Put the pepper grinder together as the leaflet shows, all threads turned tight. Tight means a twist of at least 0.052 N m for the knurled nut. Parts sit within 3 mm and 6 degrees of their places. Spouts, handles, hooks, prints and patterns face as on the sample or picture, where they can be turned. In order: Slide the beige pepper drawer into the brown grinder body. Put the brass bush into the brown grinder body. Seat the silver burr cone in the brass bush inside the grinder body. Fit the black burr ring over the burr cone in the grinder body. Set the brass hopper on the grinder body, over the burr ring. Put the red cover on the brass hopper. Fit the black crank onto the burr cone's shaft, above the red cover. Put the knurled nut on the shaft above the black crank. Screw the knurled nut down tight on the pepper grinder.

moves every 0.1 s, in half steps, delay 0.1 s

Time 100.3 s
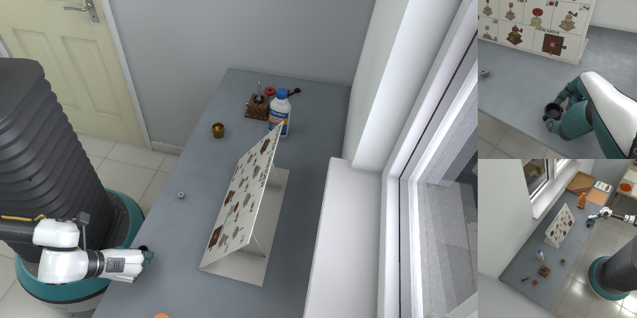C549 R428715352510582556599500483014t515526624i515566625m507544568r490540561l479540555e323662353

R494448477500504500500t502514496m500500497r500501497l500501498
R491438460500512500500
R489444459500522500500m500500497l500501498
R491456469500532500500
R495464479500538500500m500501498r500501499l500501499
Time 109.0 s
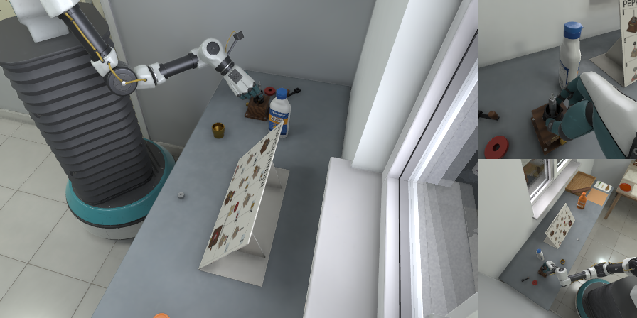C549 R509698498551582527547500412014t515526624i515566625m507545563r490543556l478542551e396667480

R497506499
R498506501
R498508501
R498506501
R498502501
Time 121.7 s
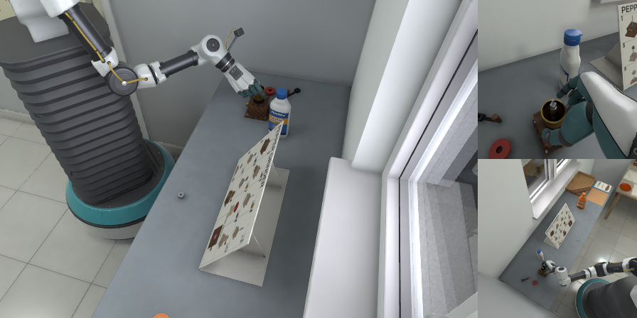C549 R509694498551581527547500412040t515508624i515584625m507543573r490540562l478540557e397667480

hold
R492488497m500500501r500500502
R483472493r500500502l501500501
R472452489500498500500r500500502
R466430486498496501500r500500502
R479436497497488504500l500499501
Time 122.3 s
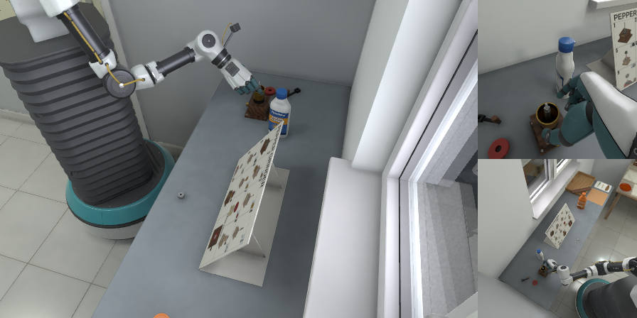C549 R505688496551582528548500412040t514509624i515584625m507543574r490540565l479540559e396667477

R507460519495476507500
R531486536492470511500
R540498545490466512500
R541502551490466512500
R540502554492466511500
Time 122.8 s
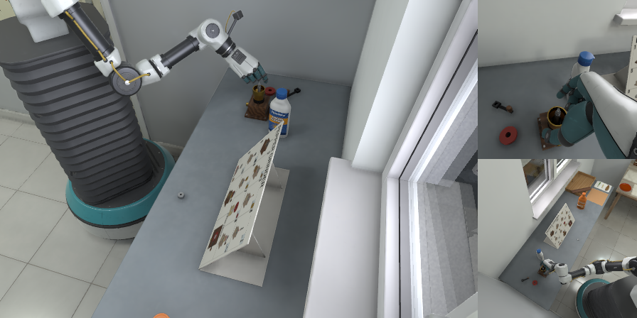C549 R510682502537587533567499426040t514509624i515584625m507543574r490540566l478539560e401665477

R538502555491466509500
R535506552488466508500
R530514547487466506500
R523526542489466505500
R518540536489466505500
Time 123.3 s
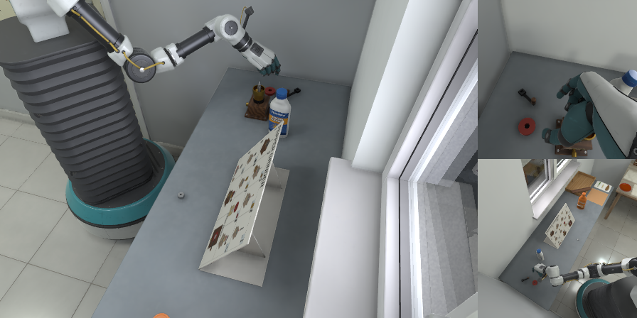C549 R519685516519593533587500450040t514509624i515584625m507543574r490540566l478539560e412660488

R512550525487466506500
R506558521487468504500
R503562519488472504500
R502556517492480502500
R501544511496488500500
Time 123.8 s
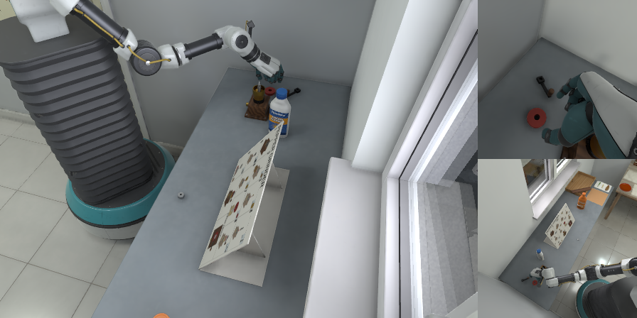C549 R521701522506596526597500476040t514509624i515584625m507543574r490540566l478539560e416657493

R499528507
hold
hold
hold
hold
R500512504
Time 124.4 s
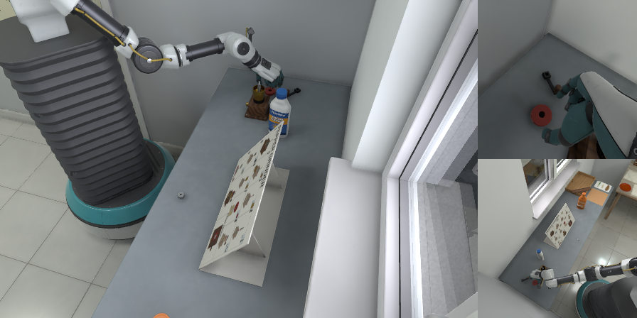C549 R522706523505597525598500479040t514509624i515584625m507543574r490540566l478539560e417656496

R500528509
R501536511
R501536511
R501530511
R500522509
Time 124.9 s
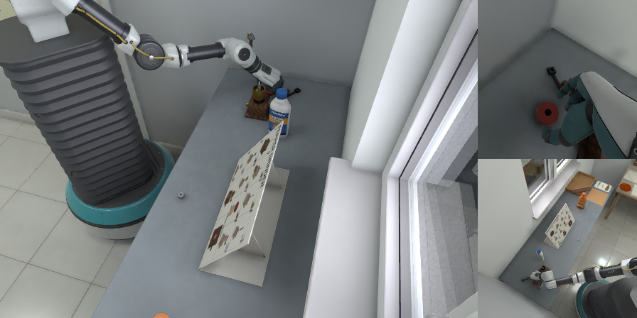C549 R522713525505597525598500479040t514509624i515584625m507543574r490540566l478539560e418654499

hold
R498500501
hold
hold
Rt500506500i500494500
R498496501502500499500t500512500i500488500
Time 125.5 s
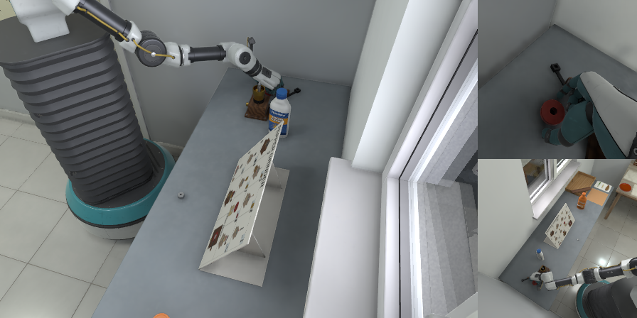C549 R523717526505597525598500479040t515509624i515584625m507543574r490540566l478539560e419653501

Ri500488500
Rt500510500i500494500
R496496502t501500500
Rt500502500i501494499m500500499r500500499l501500499
Rt501505499i502489498m500500497r500500497l501500497
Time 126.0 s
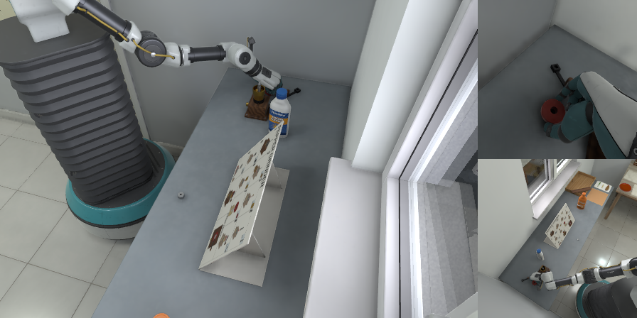C549 R523717526505596526598500479026t515518625i514575626m507543574r490540566l478539560e419653500

Rt500509498i502487497
Rt500510498i501490498m500500497r500500497
Rt501513498i501489498m500500497r500500497l501501497
Rm500500497
R497484499m500500497r500500497
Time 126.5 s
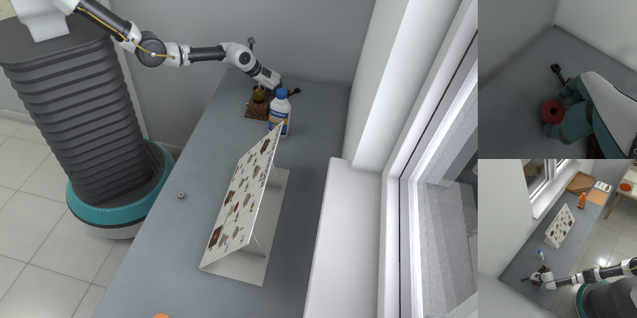C549 R523717526505596526598500479025t515518624i515571625m507543570r490540562l479539556e419653500

R497466495m500500497r500500497l500500498
R496444488
R490428480500502500500i501488498m500500497r500501497l500500498
R482412478500506500500
R473404478500510500500
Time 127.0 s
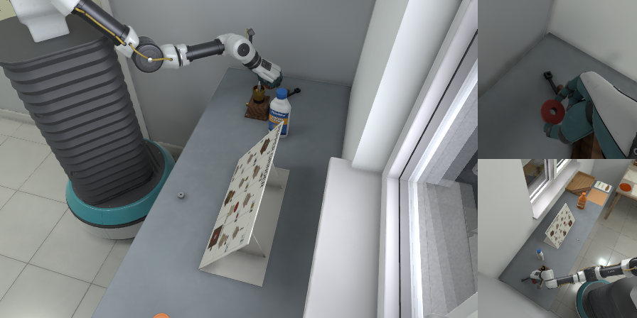C549 R522705523506596526598500478025t515518624i515572625m507544566r490540558l479540553e417656496

R469400478500514500500m500501498r500501499l500501499
R465402475498516501500
R462414461498518501500
R458428443500522500500m500501499r499501499l500501499
R457446423501522502500
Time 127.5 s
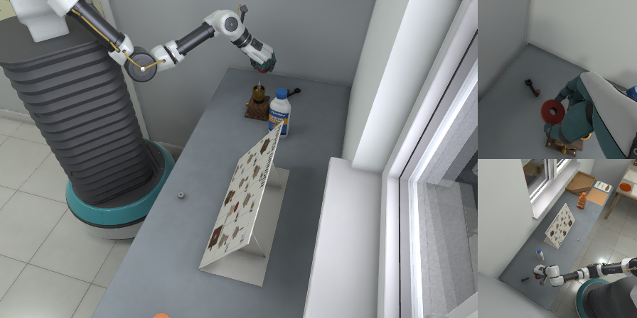C549 R513682515510596524594499465025t515518624i515572625m507545563r490541557l478541552e412659488

R459460413501522502500
R467474411500520500500r500502499
R476484416498516501500
R487498437498510501500
R496514469500506500500
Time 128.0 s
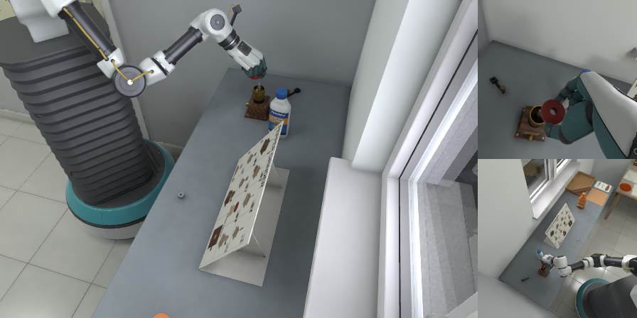C549 R505675493514596522586500449025t515518624i515572625m507545563r490543556l478542551e408659466

R500520491
hold
R499500503
hold
hold
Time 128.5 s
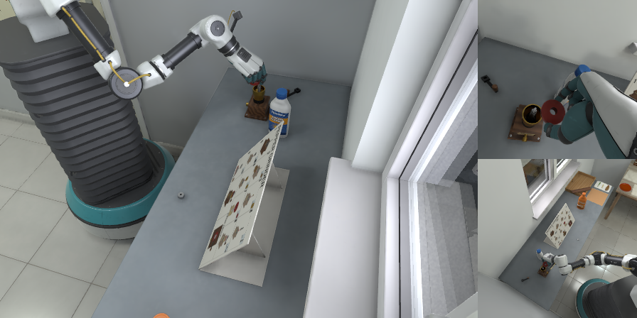C549 R506678491514596522585500448025t515518624i515572625m507545563r490543556l478542551e407658462

R505498511
R511498521
R514500529
R515500526
R512502519
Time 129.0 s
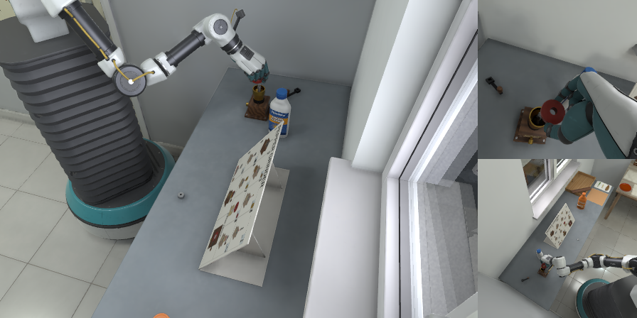C549 R508679494514596522585500448025t515518624i515572625m507545563r490543556l478542551e408659468

R505504511
R500514504500500500500
R496526502
R496532500
R498530501
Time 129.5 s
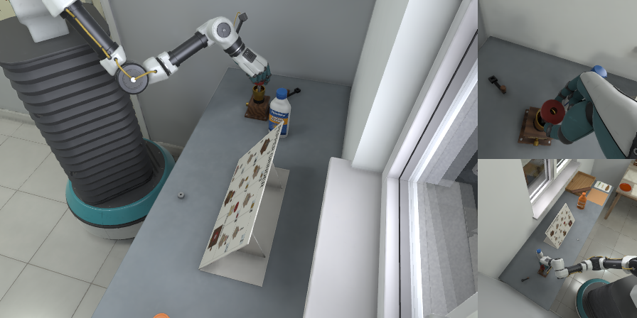C549 R510684497514597522585500448025t515518624i515572625m507545563r490543556l478542551e409660472

R498522501
R498516501
R498512501
R496510500
R496508500
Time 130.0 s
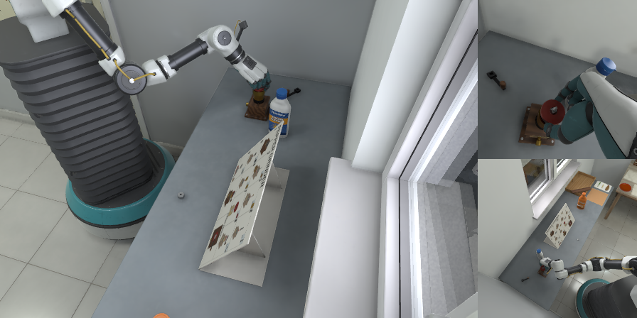C549 R510690497514596522585500448025t515518624i515572625m507545563r490543556l478542551e407661473

R497506499
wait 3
Rt500506499i501494499
Rt499500500i500499500
Rt500498500i500502500
Rt500496500i500504500
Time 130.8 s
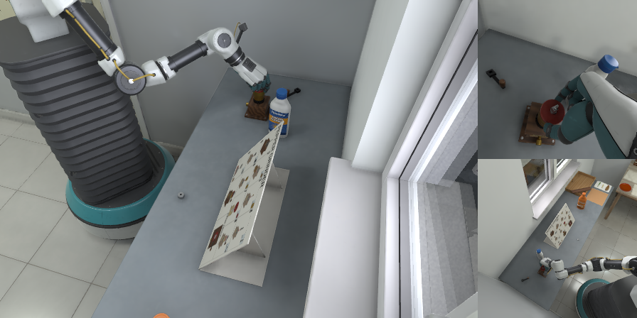C549 R510691497514596522585500448026t515518624i515572626m507545563r490543556l478542551e406662473

Rt500491500i500511500m500499503r500499502l500499501
Rm500499506r500496504l501497503
Rt500497500i500507500r500499505l501498505
Ri500502500m500500506r500499503l501499503
Rm500500505r500500506l500500502
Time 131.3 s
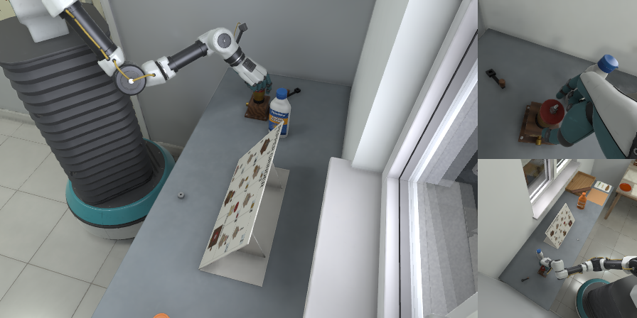C549 R510691497514597522585500448040t515509624i515583626m507544568r490540559l478539554e406662473

Rm500499505l500500502
R496486500i500499500r500499505
R492464493r500500502
R485446479r500500501l501500502
R473438460500496500500
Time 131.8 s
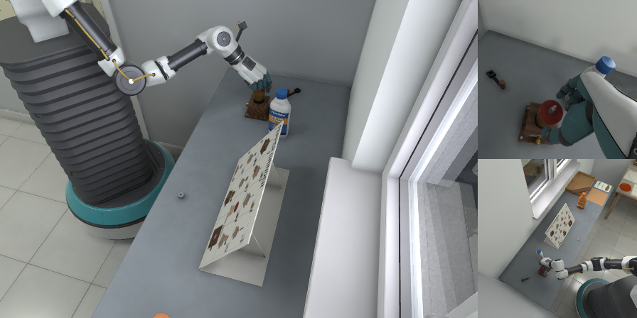C549 R509690497514596522585500448038t515511624i515583626m507543574r490540565l478539557e407661472

R472446462498488501500
R480460483498476501500l500500501
R492474502498474501500l500500501
R496482506498478501500
R498486505498486501500
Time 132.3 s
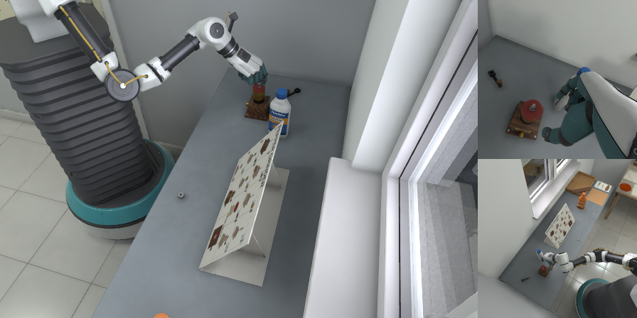C549 R504677490511597523591499460037t515511624i515583626m507543574r490540566l479539559e407656456

hold
hold
hold
Rt500499500i500501500m499500501
Rt500495501i502507501m499501512
Rt500487501i505515501m498514535
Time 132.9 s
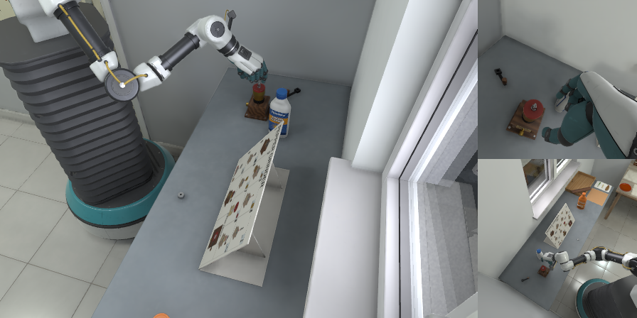C549 R504676491509597523594500465038t515510624i515583626m506543574r490540566l479539559e407654454

Rt500481499i506517499m499537547
Rt500482498i506516498m501558539
Ri505509498m502546518
Ri503506498m502528502
Rm500512499
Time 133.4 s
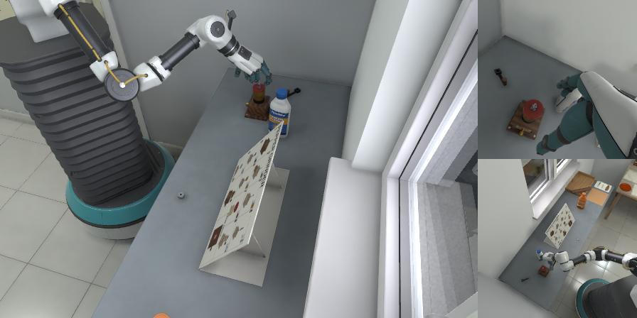C549 R504676491509597523594500465095t515489623i522604625m506594626r490540566l479539559e407654454

Rm500507500
B501499501
B506496504
B514489509
B524481514
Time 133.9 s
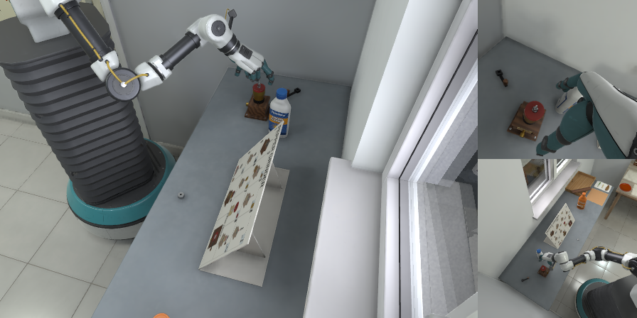C549 R506675492509597523594499466096t515488623i523603625m506606625r490540566l479539559e409654454

B532475520
B539470524
B544466527
B547464528
B547465529
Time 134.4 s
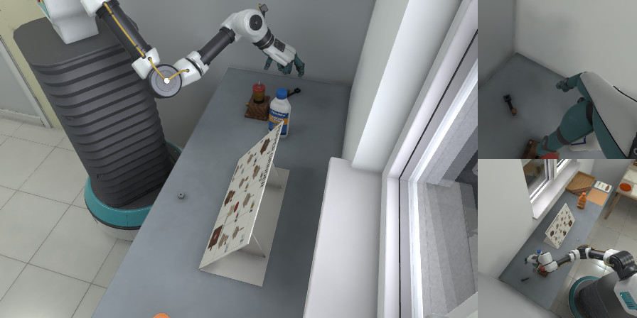C549 R534676504507597524597500474096t515488623i523603625m506606625r490540566l479539559e437654458

B545466528
B541469526
B536473523
B528479517
B519485512
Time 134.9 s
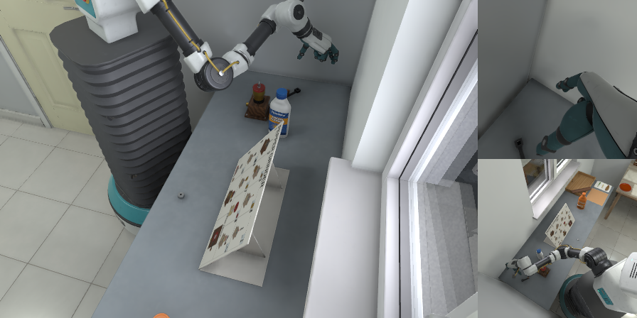C549 R563677521504597524599500484096t515488623i523603625m506606625r490540566l479539559e472655466

B509492506
hold
hold
hold
hold
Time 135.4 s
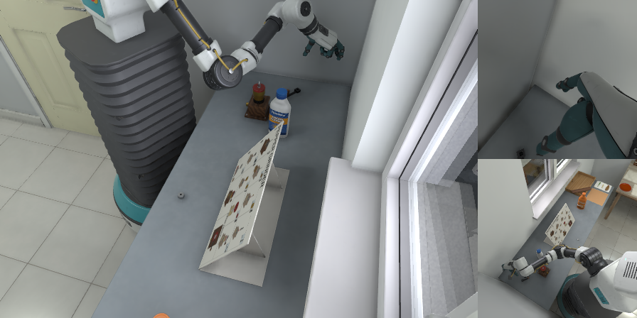C549 R567675523504597524599499485096t515488623i523603625m506606625r490540566l479539559e480654467

hold
hold
hold
hold
hold
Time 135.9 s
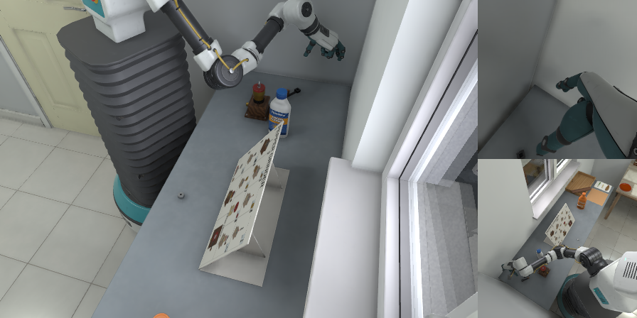C549 R568676524504597524599500485096t515488623i523603625m506606625r490540566l479539559e480654468

hold
R496500501500492500500t500512502i500494500m500493500
R495504503498484501500t500517502i500490500m500488500
R493506504498474501500t500515501i500490500m500489500
R493508504496468499500t500510500i500490500m500489500
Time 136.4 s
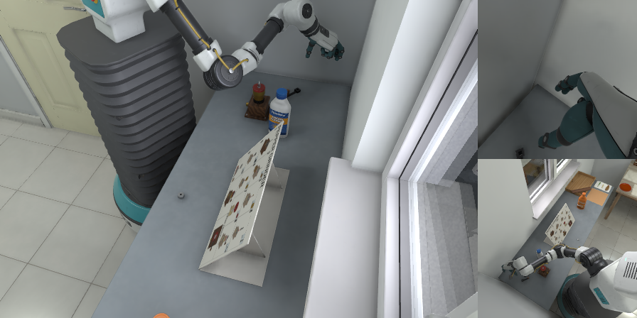C549 R567677524502597524600500491087t515497625i523597626m506600626r490540566l479539559e480654466

R491510504496464499500t500509500i500489500m500488500
R491512504496462499500t500512500i500489500m500488500
R491512504498460499500t500512500i500490500m500488500
R491512506498460499500t500510500i500489500m500488500
R489512507496462499500t500508500i500488500m500488500
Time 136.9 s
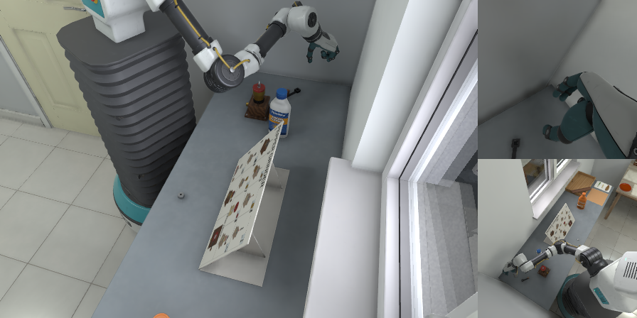C549 R565681525495598519596499527049t515516625i523580626m506581626r490540566l479539559e481650459

R489512507496462499500t500500499i500498499m500498499
R489510505498460499500t500507498i500496499m500496499r500500499l500500499
R491510504498460499500t500501500i500498500r500500501l500500501
R491512504497462497500t500508499i500494499m500494499r500500499l500500499
R491512506497462497500t501511498i500492499m500493499r500500497l501500497
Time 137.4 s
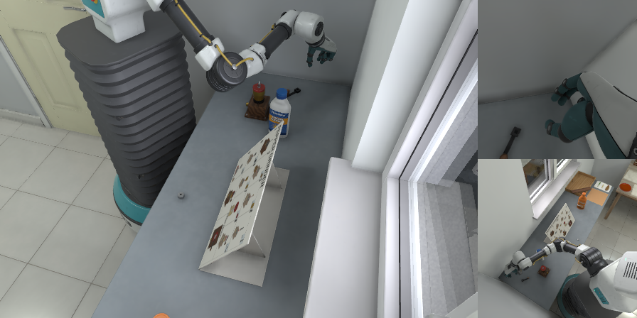C549 R563684526491599514583500556034t515523624i523571625m506572625r490540566l478539559e483646456

R489510507497462497500t500501500i500499500m500500501r499500500l501500500
R489510507497460497500t500505499i500498500m500498500r500500499l501500500
R489512505497460497500t499494502i500504501m500502501r500500502l500500502
R489512505497460497500
R489512505497460497500l500500501
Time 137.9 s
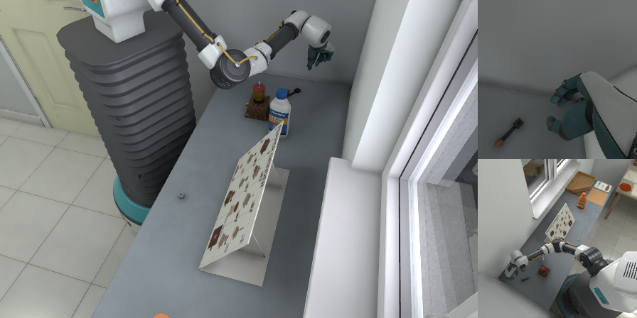C549 R560689527490599507556500583025t515528624i523568625m506568625r490540565l479539559e486646459

R489512505499460496500t500498500
R489512505499462496500
R489510505499462496500
R489512505499460496500
R489510505499460496500
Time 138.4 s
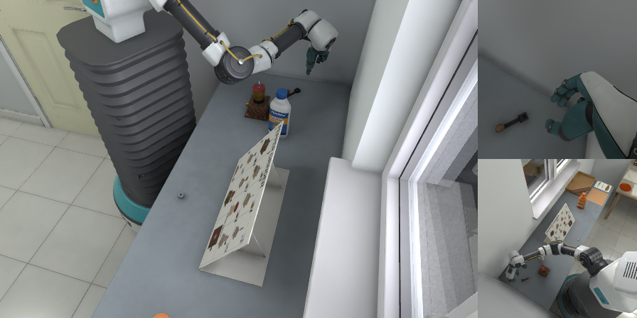C549 R558693528491600503523500597030t515524624i523569625m506569625r490540566l479539559e488646464

R487512507499462496500
R489512505499462496500
R489512505499460496500
R489510505501460496500
R487510505501462496500
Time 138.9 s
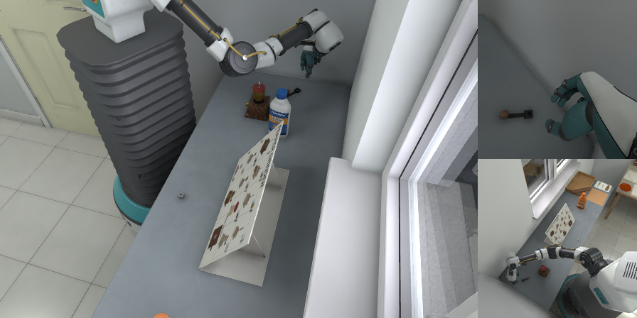C549 R556697529495600499488500599030t515524624i523569625m506569625r490540566l479539559e491647473

R486512504501462496500
R488512503501462496500
R488514503501460496500
R488518503501462496500
R486522502501468498500
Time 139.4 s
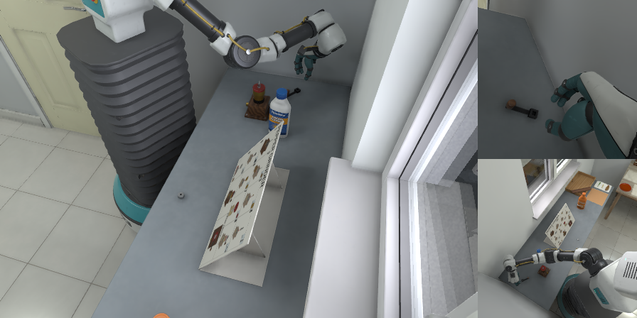C549 R553701530499600500454500589030t515524624i523569625m506569625r490540566l479539559e494647483

R490526501501478498500
R491526498499486498500
R494514500
R496502499
hold
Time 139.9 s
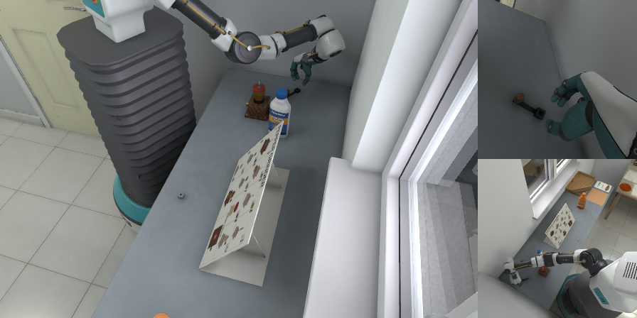C549 R552708530500600500441500581030t515524624i523569625m506569625r490540566l479539559e495647489

R498496499500500500500
hold
hold
R494514500
R492532500
R489538499
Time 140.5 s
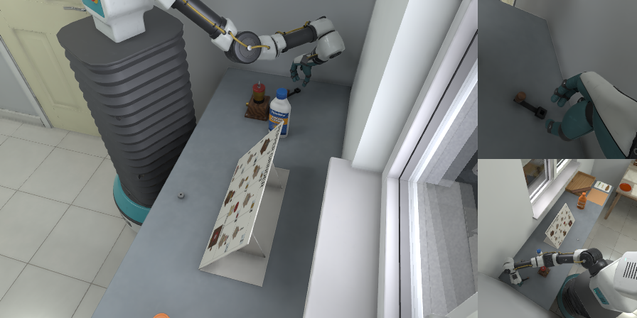C549 R552710530500600500441500581030t515524624i523569625m506569625r490540566l479539559e495647490

R491532498
R493524496
R493514498
R496504499
hold
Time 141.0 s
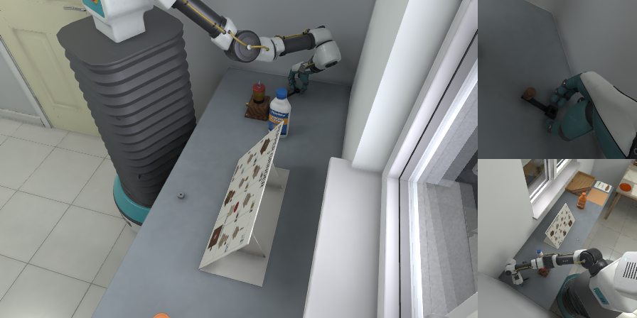C549 R550717530500600500441500581030t515524624i523569625m506569625r490540566l479539559e494647493

hold
R496498499t500505500i500495500m500495500
R493496498
Rm500495500
Rt500504500i500495500m500495500
Rt500504500i500495500m500495500
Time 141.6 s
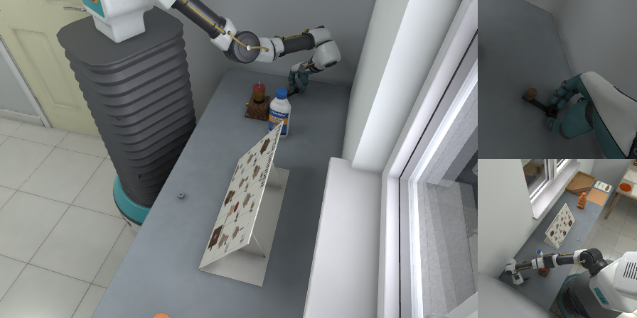C549 R550717529500600500441500581022t515528624i523565625m506564625r490540566l479539559e494648492

Rt500504500i500495500m500495500
Rt500505500i500495500m500495500
Rt500501500i500499500m500499500
Rt501506498i500498499m500498498
Rt501511497i499497499m500496498r500500497l500500498
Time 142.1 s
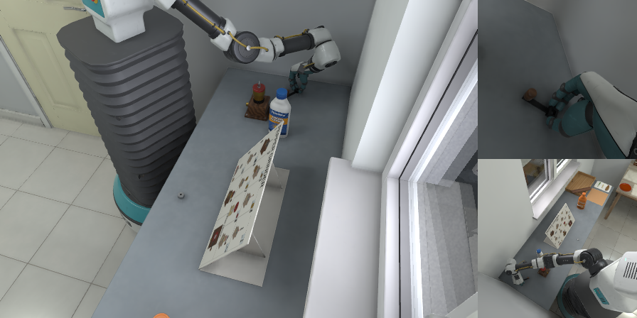C549 R550717529500600500441500581016t515529625i524560626m506560626r490540566l479539559e494648492

Rt501513496i499495498m500495497l501500497
R498486501r500500497
R501466502t501512497i499494498m499494498r500500497l501501497
R502446499499504498500r500500497
R500436494499512498500l500500498
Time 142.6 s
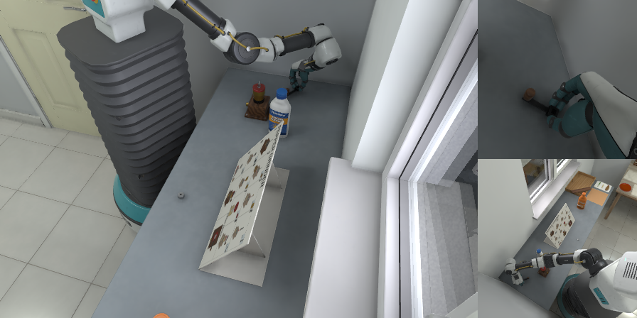C549 R550713530500600500441500581014t515531624i523560625m506560625r490540562l479540556e494648491

R495448483500522500500r500500497l500500498
R487472466502530499500
R478490456500534500500r500501497l500501498
R474494457500534500500
R479492468502528499500
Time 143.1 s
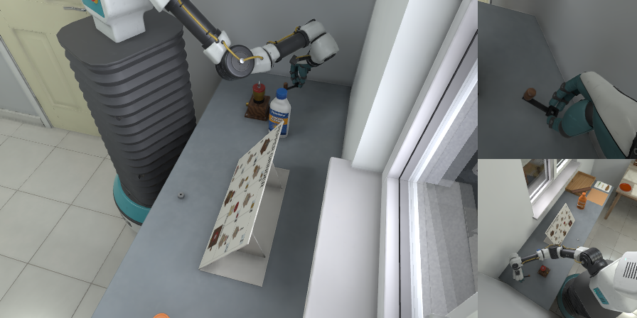C549 R548705522501600499462501592014t515531624i523560625m506560625r490540558l479540553e489649471

R483494475502520501500r500501499l500501499
R490496486501512502500
hold
Rr499501499l500501499
hold
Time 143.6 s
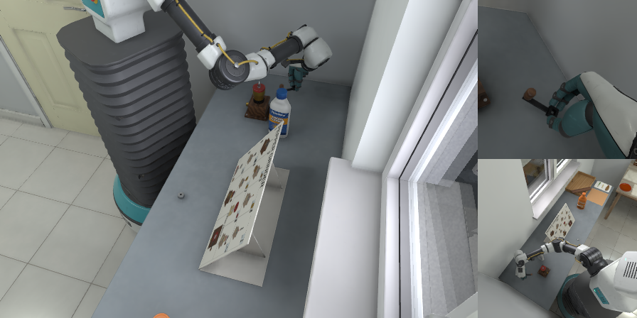C549 R545705518500600500474500597014t515531624i523560625m506560625r490541557l478541552e485646458

hold
R498494501
R498486501e500490500
R498474501e500478500
R498458501e499464502
R498448501e499456502
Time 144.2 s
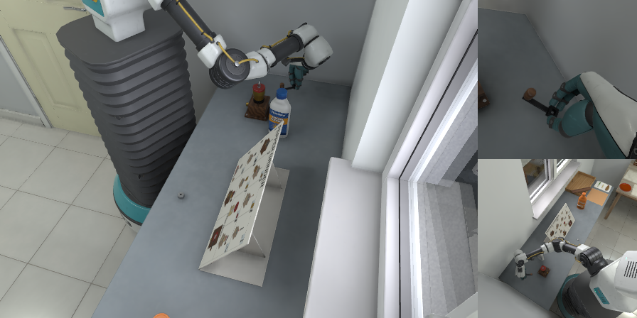C549 R546703518500600500474500597014t515531624i523560625m506560625r490542556l478542551e485644458

R498444501e500452500
R498452501e499458502
R498458501e499460502
R498460501e497462505
R498460501e497462505
